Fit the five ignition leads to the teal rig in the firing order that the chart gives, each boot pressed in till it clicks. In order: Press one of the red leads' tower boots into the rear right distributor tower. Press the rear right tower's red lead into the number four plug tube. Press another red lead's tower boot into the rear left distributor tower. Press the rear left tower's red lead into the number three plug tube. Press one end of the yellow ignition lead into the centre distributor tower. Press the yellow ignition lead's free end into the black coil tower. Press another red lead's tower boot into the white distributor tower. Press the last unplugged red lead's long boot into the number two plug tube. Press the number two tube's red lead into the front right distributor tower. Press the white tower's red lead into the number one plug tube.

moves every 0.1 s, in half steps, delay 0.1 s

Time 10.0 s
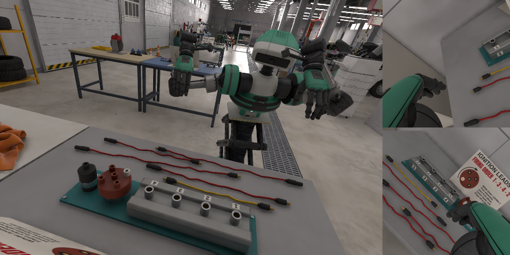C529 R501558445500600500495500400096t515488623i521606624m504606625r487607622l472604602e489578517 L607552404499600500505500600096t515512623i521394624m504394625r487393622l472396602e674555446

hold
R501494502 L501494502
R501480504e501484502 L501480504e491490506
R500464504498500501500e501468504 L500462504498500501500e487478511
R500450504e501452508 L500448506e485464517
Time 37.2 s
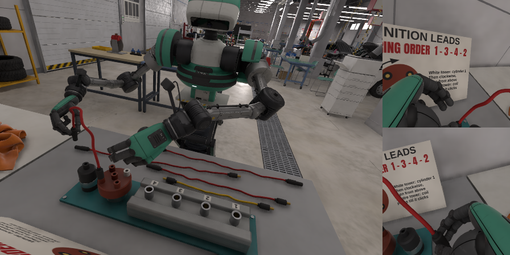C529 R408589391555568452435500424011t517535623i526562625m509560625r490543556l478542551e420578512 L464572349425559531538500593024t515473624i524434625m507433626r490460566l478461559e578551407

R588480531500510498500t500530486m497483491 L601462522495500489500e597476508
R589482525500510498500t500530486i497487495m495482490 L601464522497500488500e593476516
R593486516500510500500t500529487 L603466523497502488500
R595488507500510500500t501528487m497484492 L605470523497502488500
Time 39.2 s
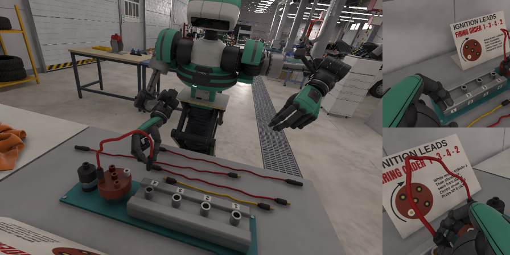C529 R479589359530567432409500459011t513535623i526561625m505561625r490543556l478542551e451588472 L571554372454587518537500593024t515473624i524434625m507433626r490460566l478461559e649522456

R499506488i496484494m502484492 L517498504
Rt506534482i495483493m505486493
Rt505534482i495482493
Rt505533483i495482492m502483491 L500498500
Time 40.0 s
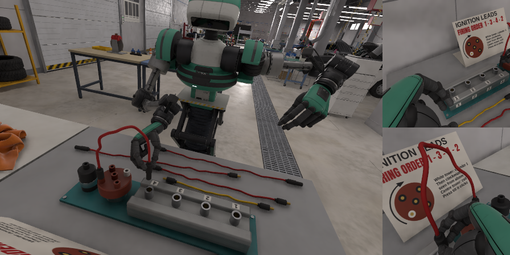C529 R479591355529567431408500461009t512537622i526561625m504560625r490543556l478542551e450586469 L577553373456588518538500593024t515473624i524434625m507433626r490460566l478461559e650520460

Rt506529486m501483491
R500500498502500501500t506528487m501484491
R501504496507500504500e494488485
R502510493514500507500i496482492e491478473
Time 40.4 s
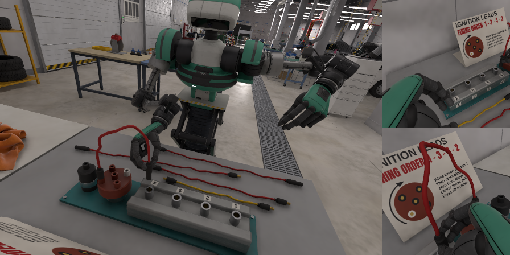C529 R479591355529567432408500461010t512536623i525562625m504560625r490543556l478542551e451586469 L577553373456588518538500593024t515473624i524434625m507433626r490460566l478461559e650520460

R502516491521500509500t507529486e495472464
R503518489523500509500
R505516488518498508500t507531485i496481492m501483491
R506512490
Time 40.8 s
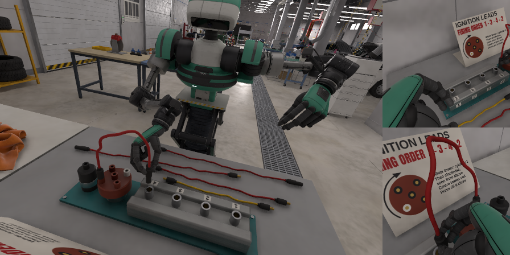C529 R479594353525577441408500462010t513536623i524562625m504560625r490543556l478542551e450581463 L577553373456588518538500593024t515473624i524434625m507433626r490460566l478461559e650520460

R502508493504500501500t507532484i496480491
R500506494
R502506491t507533483i498478490
R505506488t507535482i498477490
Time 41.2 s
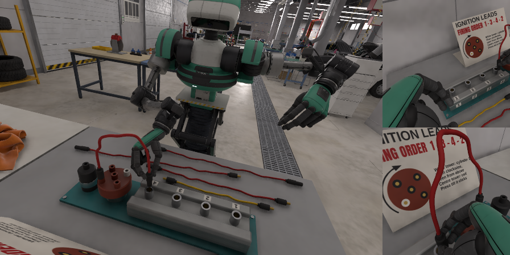C529 R480597352524580444408500461010t513536623i522562625m502558624r490543556l478542551e452580460 L577553373456588518538500593024t515473624i524434625m507433626r490460566l478461559e650520460

R507508488m503484491
R505508488t506534482i496478490m503488493
R508510490i502476489m503488494
R508512490
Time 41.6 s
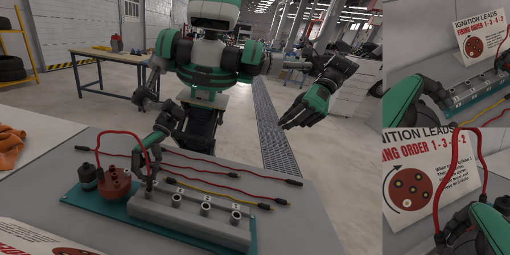C529 R481597350523580444408500462008t515536623i519562624m503556622r490543556l478542551e453579459 L577553373456588518538500593024t515473624i524434625m507433626r490460566l478461559e650520459

Rt503535481i499476489m501484492
R500502500496500499500t505525486i503486495m500491496
R500500500500500500500t500488505i505509503m502509505r500498507l501498506
Ri501503502m502513507r500497510l501497509
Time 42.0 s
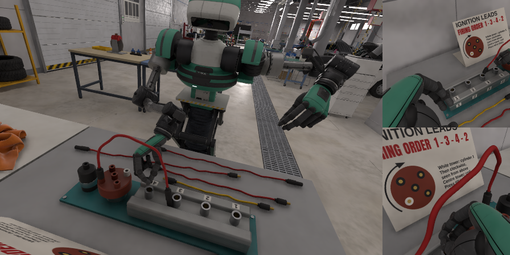C529 R482599348524579444408500461000t516551618i522556623m504545618r490543556l478542551e454579459 L577553373456588518538500593024t515473624i524434625m507433626r490460566l478461559e650520460

Rt500495503i501499500m502508505r500498508l501498507
Rt502518492i499489496m501492496r500500501l500500501
Rt505534481i497483493m499483491r500500497l501500497
Rt499489503i501504502m501506502r500500499l501500500 Lt500501500i500499500m499499499
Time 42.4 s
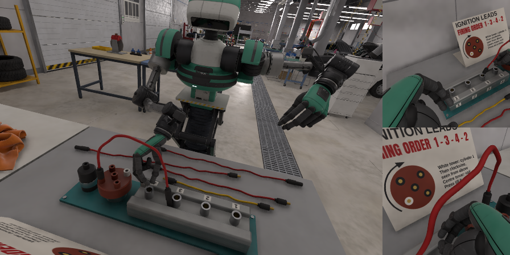C529 R482599348524580445408500461000t516546621i523556624m506553623r490540565l479539559e455579458 L577553373456588518538500593024t515473624i524434625m507433626r490460566l478461559e650520460

R496496509t498480505i501508502m500513503r500500502l500500502 L496502499t500504500i500496500m499497499
R490494519t498475504i501513501m499518502r500500502l500500502 L488506495500500502500m500497500
R485490537m499513501r500500502l500500502 L479514489500500506500
R477486555502498501500l500500501 L466522482500498508500
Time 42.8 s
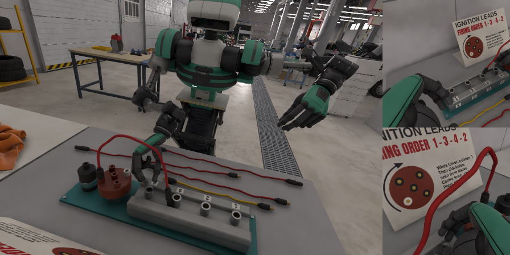C529 R481599350524580445408500461017t515532624i524564625m507563625r490540565l479539559e454580460 L576553372455588518538500593030t515476624i524430625m506431625r490460566l478461559e649520459

R475484564505492503500 L452530475501498512500
R477486564510486506500 L439536470502498514500
R483490556515480509500e455498526 L431540466500498516500
R492492548519474512500e458488515 L431542464500496516500
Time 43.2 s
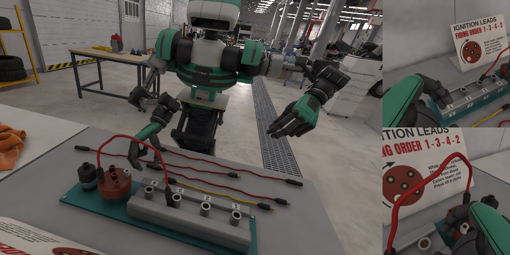C529 R476596362524582448410500457032t515523624i524570625m506570625r490540566l478539560e446583468 L566559368448584518537503593032t515477624i524430625m507430625r490460566l478461559e648525451

R496494540522472513500 L430542462501496518500
R497494538522470515500 L428542463499498519500
R497496538520470515500 L427544463499498519500
R497496538520470515500 L428544463498498517500
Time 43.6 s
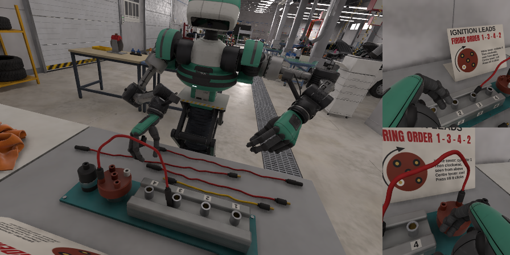C529 R475595372525590465419499441032t515523624i524570625m506570625r490540566l478539560e438581470 L551568360438576518535507593032t515477624i524430625m507430625r490460566l478461559e642533441

R497496538519470518500 L428544463500498516500
R499494537517470518500 L429542464500498516500
R499496537518472520500 L427542465499496519500
R499496537518472520500 L428542463499496519500
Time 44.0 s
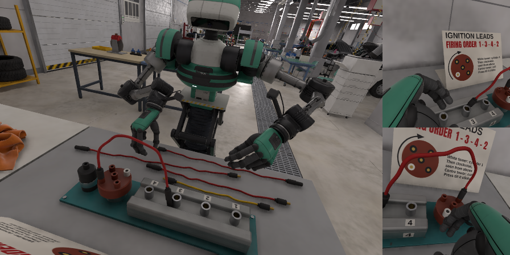C529 R475594380518597482434499425032t515523624i524570625m506570625r490540566l478539560e433578471 L536576353429568518534510594032t515477624i524430625m507430625r490460566l478461559e634543430

R500496539516470521500 L428546463499498519500
R498496540514470521500 L428546463498498517500
R500496539512470522500 L434550467500498516500
R500496539510472522500 L441550470500498515500
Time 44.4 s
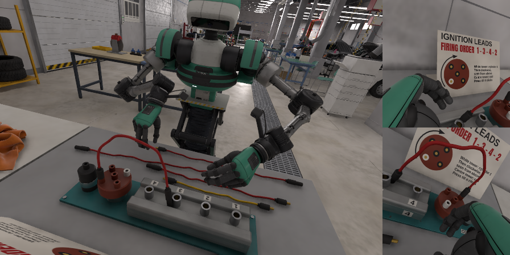C529 R474594389506600496451499413032t515523624i524570625m506570625r490540566l478539560e429575472 L521585345420558517531515594032t515477624i524430625m507430625r490460566l478461559e622555423

R501498537510474522500e478482504 L453550477499498513500e442548490
R501498535509476520500 L467544484498498509500
R501498527508480515500 L483536490
R501498518504486509500 L491524496499500502500
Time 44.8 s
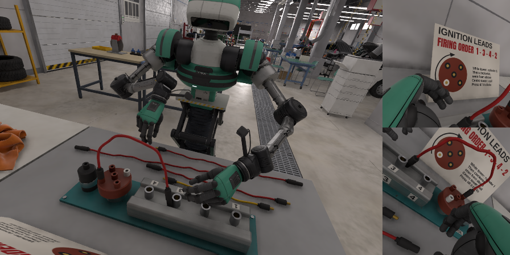C529 R473593397490599502469499405032t515523624i524570625m506570625r490540566l478539560e425572473 L510595340416551516529517594032t515477624i524430625m507430625r490460566l478461559e609565421

R501498510503494505500 L498512499
L500506500
R500500500500500500500
R500500500
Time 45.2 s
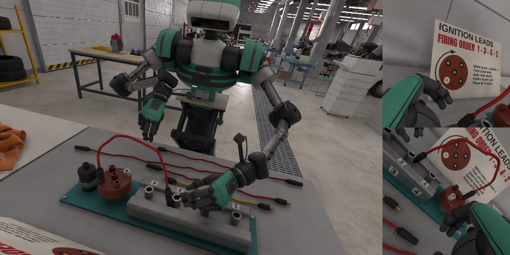C529 R473593399485599504475500403032t515523624i524570625m506570625r490540566l478539560e424571473 L509599340415550516529518594032t515477624i524430625m507430625r490460566l478461559e606568421

hold
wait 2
L502498500
hold
hold
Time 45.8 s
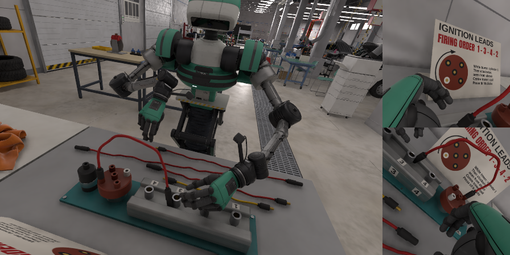C529 R473593399485599504475500403032t515523624i524570625m506570625r490540566l478539560e424571474 L509599340415550516529518594032t515477624i524430625m507430625r490460566l478461559e606568421

L499500502
L491504506
L480508511
L467514515
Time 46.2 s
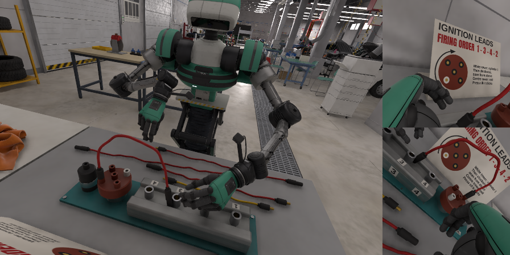C529 R473593399485599504475500403032t515523624i524570625m506570625r490540566l478539560e424571474 L508599340415550516529518594032t515477624i524430625m507430625r490460566l478461559e606568421

L457518517
L460520512
L467518508
L477514506
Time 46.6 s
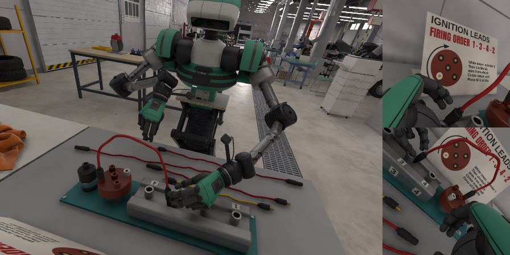C529 R473593399485599504475500403032t515523624i524570625m506570625r490540566l478539560e424571473 L500603343415550516529518594032t515477624i524430625m507430625r490460566l478461559e602570421

L484508504
L494504501
hold
hold
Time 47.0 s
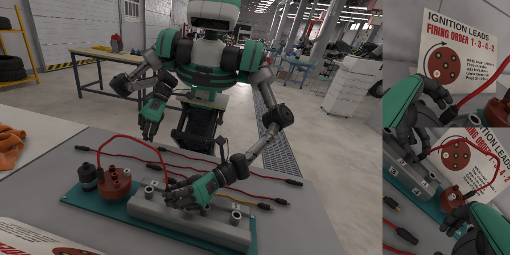C529 R473593399485599504475500403032t515523624i524570625m506570625r490540566l478539560e424571473 L498605344415550516529518594032t515477624i524430625m507430625r490460566l478461559e600571421

hold
Lt500495500i500505500m500506500
Lt500489500i500511500m500511500
Lt500489500i500511500m500511500
Lt500495501i500505500m500506500
Lt501495498i499503499m499504498
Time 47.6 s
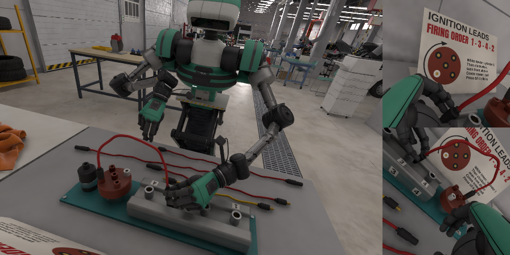C529 R473593399485599504475500403032t515523624i524570625m506570625r490540566l478539560e424571474 L498605344415550516529518594015t515469624i524438626m507438626r490460566l478461559e600571421

Lt503477491i498510496m499511494r500500498l501500498
Lt505464482i497517493m499518490r500500497
Lt505461479i497520491m499520489r500500497l501500497
Lr500500497
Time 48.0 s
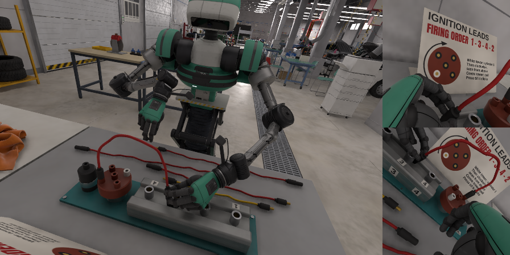C529 R473593399485599504475500403032t515523624i524570625m506570625r490540566l478539560e424571474 L498605344415550516529518594011t515467624i523440625m507440625r490460564l479460558e600571421

Lt505461478i496522490m498522488r500500497l500500498
Lt505463479m502520489r500500497l500500498
Lt504465482i496522491m502519490r500500497l500500498
Lt503469485i497520492m501518491r500499497l500499498
